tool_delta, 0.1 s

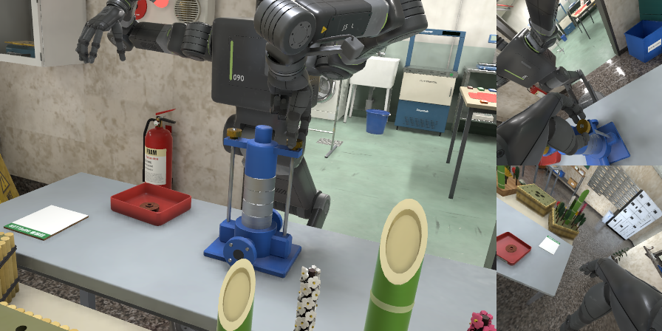R -378 132 1249, 0 100 0, -50 0 -87, 96, tips 15 -12 123, 21 106 124, 4 106 125, -13 107 122, -28 104 102. L 99 201 784, 0 100 -1, -28 0 -96, 24, tips 15 -27 124, 24 -65 125, 6 -65 125, -10 -43 56, -22 -41 51. Base. Camera 455, 2 31 95, 100 -7 0

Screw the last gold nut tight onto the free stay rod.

R500500500500500500500t500500500 L501500499500500446507t500504500i499496500m500496500r500501502l500501502 B500500500
